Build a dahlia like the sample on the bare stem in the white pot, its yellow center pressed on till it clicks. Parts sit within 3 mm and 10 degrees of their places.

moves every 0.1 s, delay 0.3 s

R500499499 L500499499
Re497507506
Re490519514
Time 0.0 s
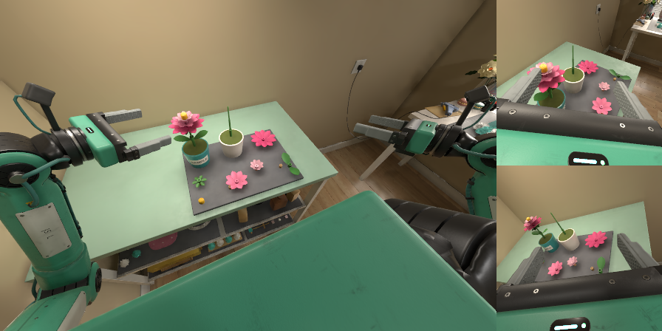C552 R576567340432522570574524563110e632612230 L445562329559529575575513436110e389629252

R499499498e485527521
Re484528524
Re484526526 L499499498
Re482525527 L499499498
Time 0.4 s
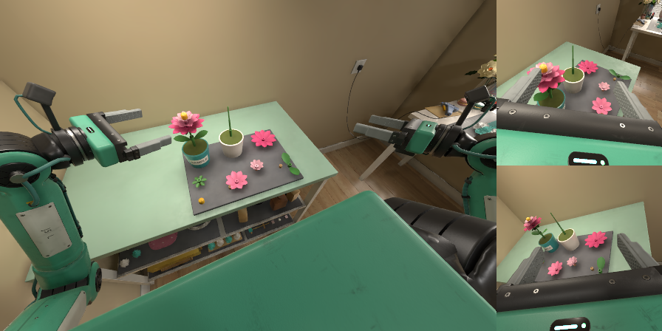C552 R576568340432522570574524563110e631616233 L445562330559529575575513436110e389629252

Re481523528
R499499499e481521529
Re481519529
Re487512520
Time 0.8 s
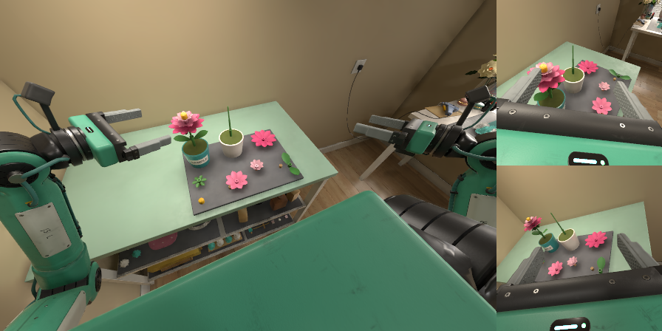C552 R576567340432522570574524563110e623627243 L445562329559529575575513436110e389629252

hold
hold
R500500499500500500460 L499499497
R501503506500500500460 L491499495
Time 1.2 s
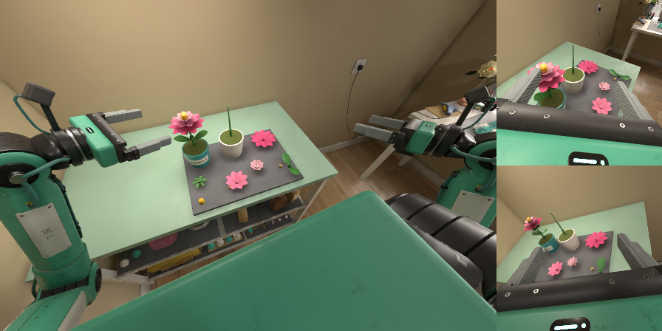C552 R576568340433522570574525563110e615635254 L445562329559529575576513436110e389629252

R502508514499501499460 L481499491
R502514523496505497460 L469499486
R502519529492509496500 L461499482e484501474
R502521530490511495500 L465499483
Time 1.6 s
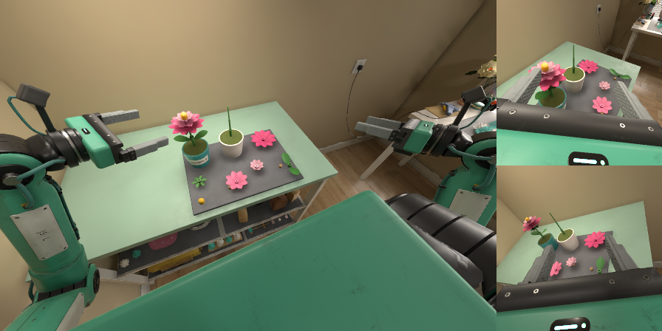C552 R577569342433523570574525563070e615635254 L442562328559529575576513436110e388629251

R501522528489513494500 L475499488
R500523527488513494500 L488499494
R498523525488513494500 L496499497
R496524523489513494500
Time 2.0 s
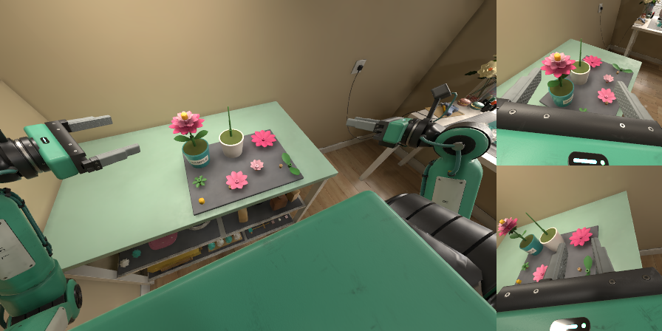C552 R578577355443535575582527550036e620632257 L428562322559529575575513436110e382629242

R492525520489513494500
R488527516488513494500
R485527513488513494500
R482527508489513494500
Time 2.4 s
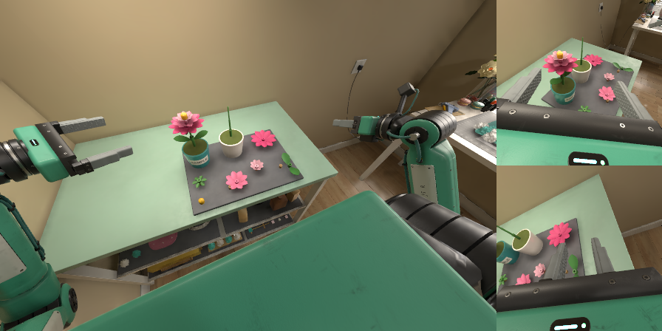C552 R576588366461552576592526529036e627625264 L426562321559529575575513436110e381629239

R479527503489513494500
R478525498489512494500
R477524495488512494500
R476524493488512494500e499477548
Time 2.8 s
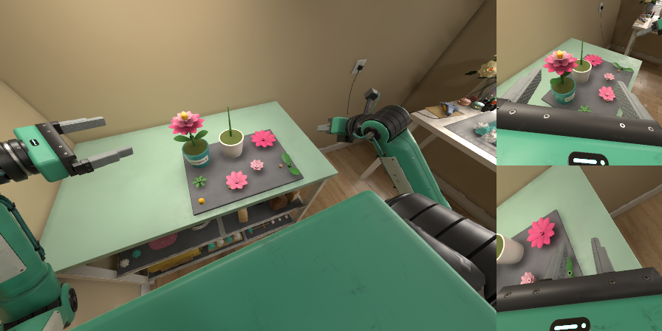C552 R569600371481567572598521507036e632618276 L426562321559529575575513436110e381629239

R476524492488512494500e498473550
R477525491488512495500e491478548
R477527490489512495500e482490543
R476531490491509496500e479498534
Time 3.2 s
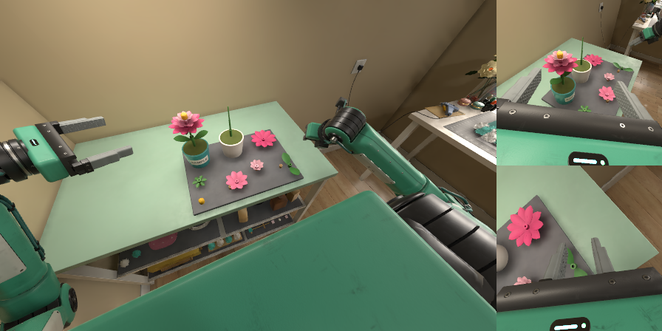C552 R559611369500579561598511486036e633610293 L426562321559529575575513436110e381629239

R477535490493506497500e483499524
R484532492496503498500e492496514
R492523495e499493507
R498511497e502495502
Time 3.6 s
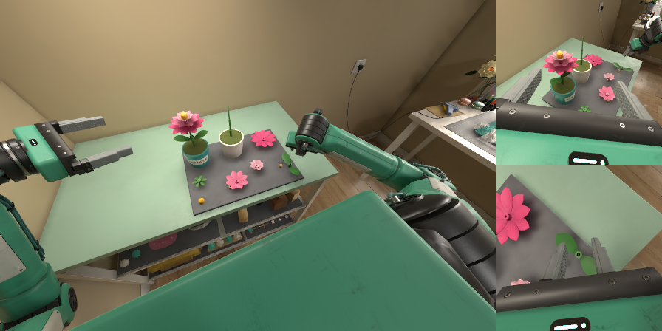C552 R550623366514586548595501469036e627604311 L426562321559529575576513436110e381629239

hold
R500499499500500501500
hold
hold
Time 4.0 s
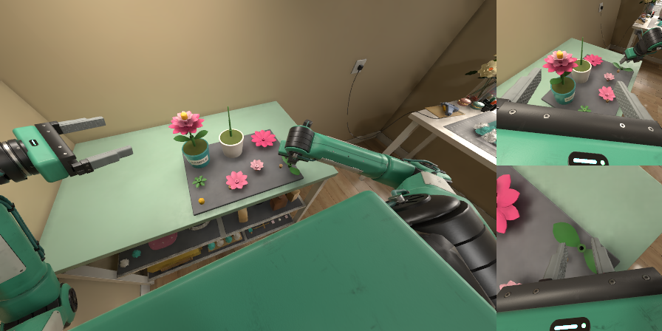C552 R547632365516587546595499467036e625602315 L426562321559529575575513436110e381629239

hold
hold
R500498498 L500499498
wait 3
R500506500500500500488e501495503
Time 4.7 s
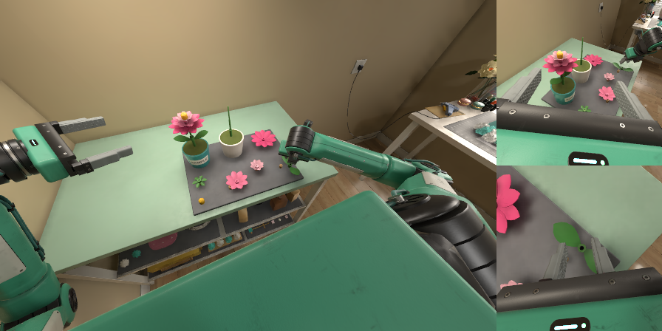C552 R547632365516587546595500467036e626602315 L426562321559529575575513436110e381629239

R501514501e503491503
R501519501499500500500e503496500
R501520500e500502497
R501516499
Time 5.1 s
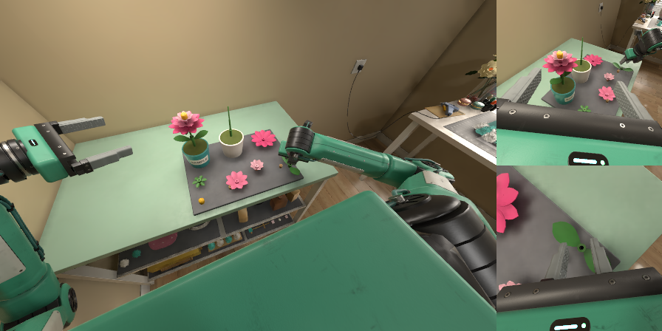C552 R547634365516587546594500467024e626600315 L426562321559529575575513436110e381629239

R500510499
R500506499
hold
hold
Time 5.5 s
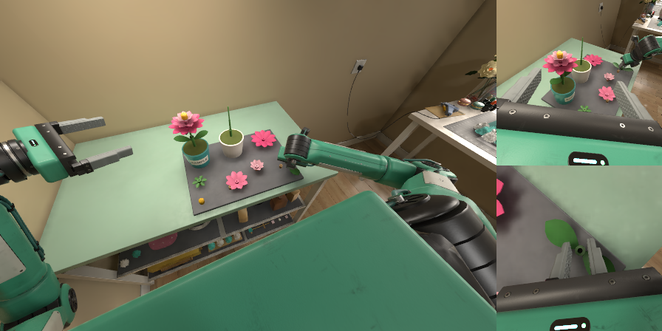C552 R547641365516588545594500467024e627600314 L426562321559529575575513436110e381629239

R500499499500501500485
hold
hold
hold
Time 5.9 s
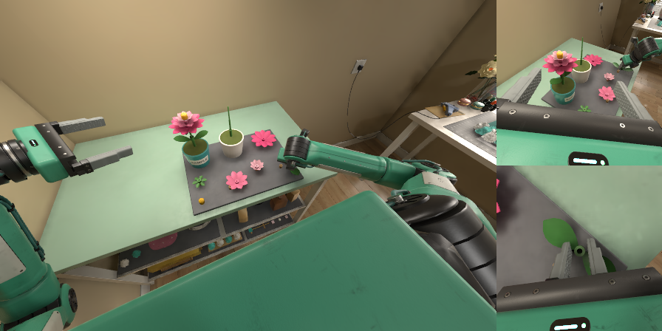C552 R547643365516588545594500467021e627601314 L426562321559529575575513436110e381629239

R500499498501499500494
hold
R500499499500500500500
hold
hold
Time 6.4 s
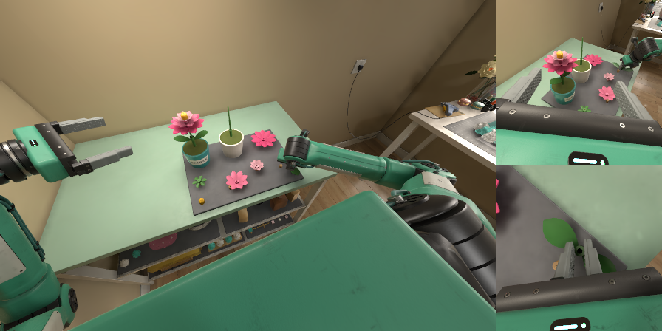C552 R547643365516588545594500467015e627601314 L426562321559529575575513436110e381629239

R500493499
R499485499
R494474501500498500500
R488466503500496500500
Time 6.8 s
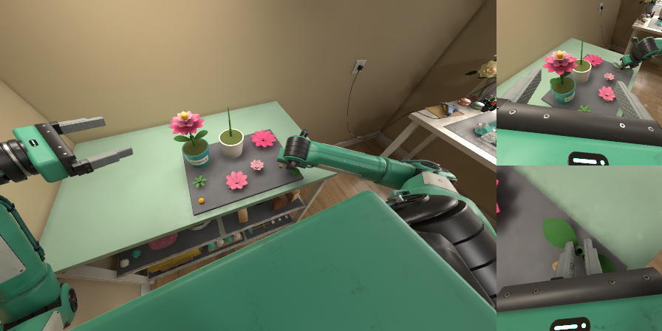C552 R547643365516588545594500467015e627601314 L426562321559529575575513436110e381629239

R482465506500491500500
R479469507500485500500
R479474506500483500500
R480477505500482500500
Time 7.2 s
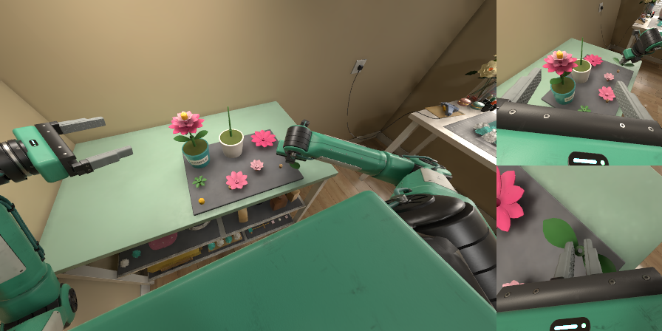C552 R544631366514588546596500471015e625600317 L426562321559529575575513436110e381629239

R481478506500482501500
R481478506500482501500
R481478505500481500500
R481478504499481500500
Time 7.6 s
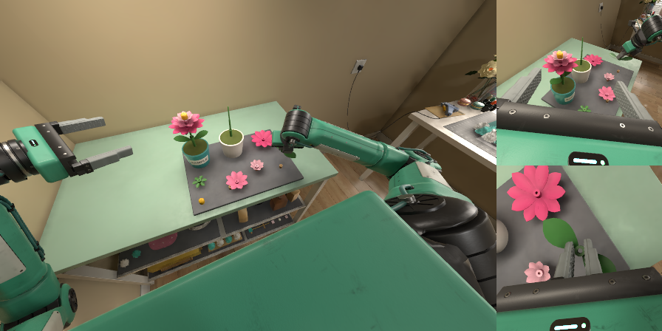C552 R535621369502588547600499496015e621598323 L426562321559529575575513436110e381629239

R482477505499482501500
R482476505500482501500
R483476504500482500500
R483476504500482500500
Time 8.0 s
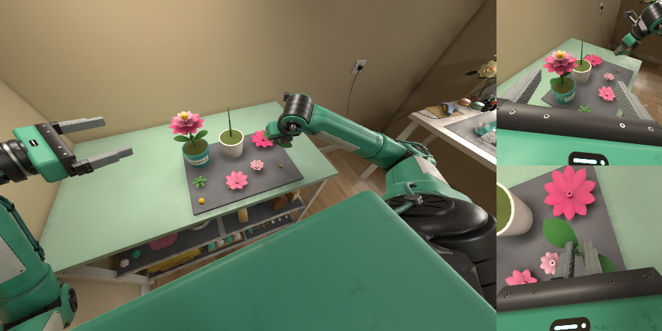C552 R527612372489589545597500523015e618596327 L426562321559529575575513436110e381629239

R482476504500482501500
R482476504500482501500
R482476504500481500500
R482477504500481500500
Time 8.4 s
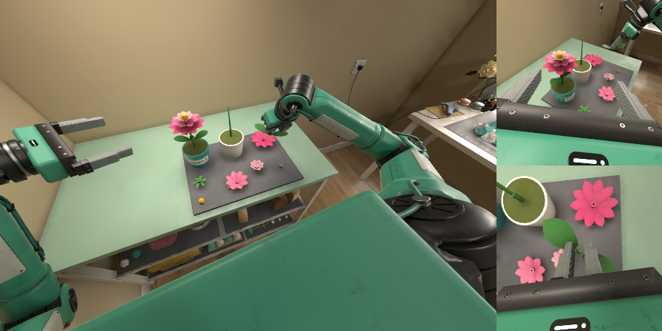C552 R520602374478589541588500548015e614593332 L426562321559529575575513436110e381629239

R482477504500482500500
R481478505499482501500
R480479505499482501500
R478480505500482500500
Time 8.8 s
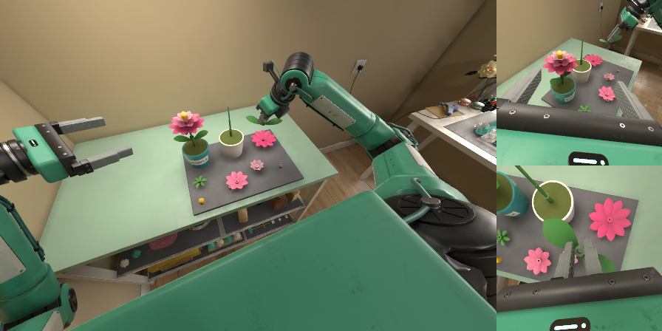C552 R512592376468589533571500570015e608590338 L426562321559529575575513436110e381629239

R476481506500482500500
R474482507500483500500
R469483510500487501500
R466485511501491501500
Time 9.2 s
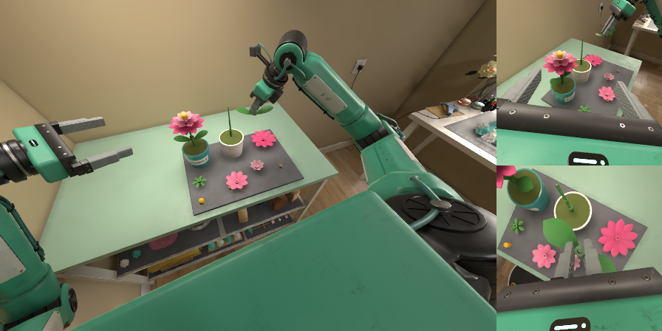C552 R503584379460589522550501586015e600588344 L426562321559529575575513436110e381629239

R473493508
R484500504
R494503501
R499500500500500500500
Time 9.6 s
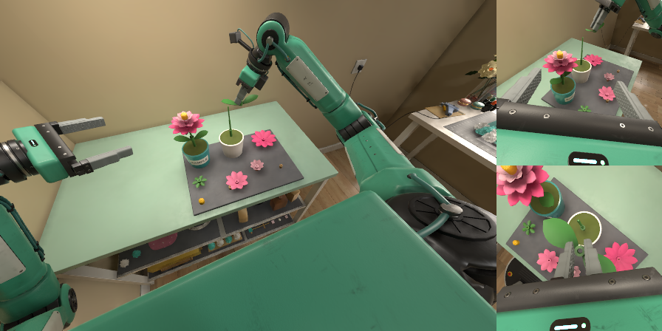C552 R490577383456589514534502594015e586584351 L426562321559529575575513436110e381629239

hold
hold
R493500502
R485502506
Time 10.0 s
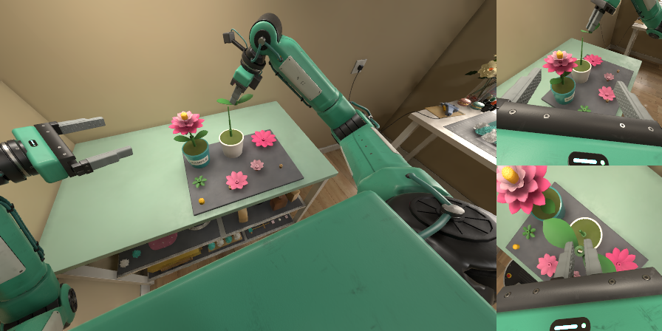C552 R487578384456589515534501594015e582584352 L427562320559529575575513436110e381629239

R482505507
R484508506
R492512503
R498517500
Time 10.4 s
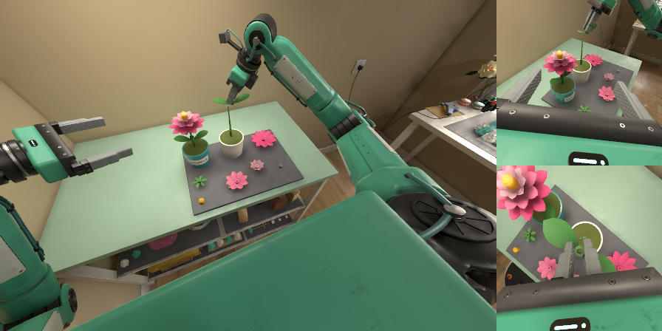C552 R483579386457589514534501594015e579584353 L426562321559529575575513436110e381629239

R501523499
R501528499
R501527499
R501521499
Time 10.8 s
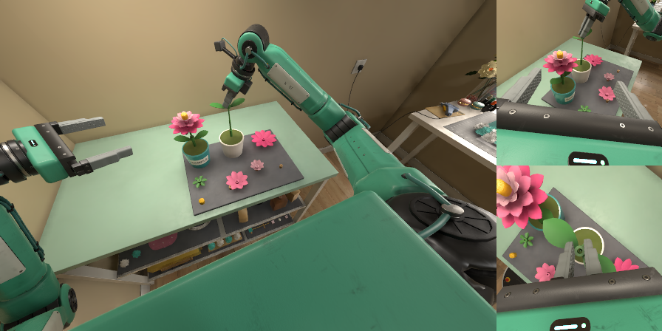C552 R480586388456589515534501594015e577586353 L427562320559529575575513436110e381629239

R500511499
hold
hold
hold
